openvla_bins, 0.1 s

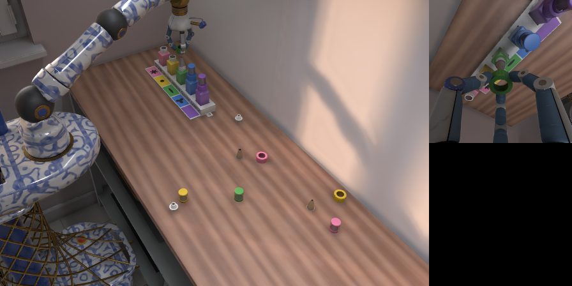R -132 -374 1738, -2 73 68, -73 46 -51, 31, tips 0 -23 146, 21 12 146, -20 12 146. Base. Camera 1110, 1 -73 -69

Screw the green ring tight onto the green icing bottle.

128 129 129 128 128 128 30 128 128 128 128 128 128 128 128 128 128 128 128
